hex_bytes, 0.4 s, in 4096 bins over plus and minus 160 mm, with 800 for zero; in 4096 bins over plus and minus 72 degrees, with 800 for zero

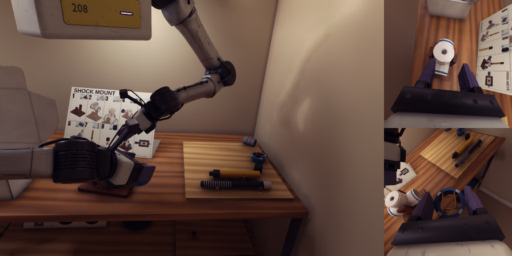R -118 320 487, 50 48 72, 79 8 -60, 65. L -205 320 692, -76 65 4, 5 -1 100, 51. Base. Camera 539, 2 39 92, 100 -6 0

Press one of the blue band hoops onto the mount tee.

77759C7D18258D6AD56987A583AA069A58116A7000800800800
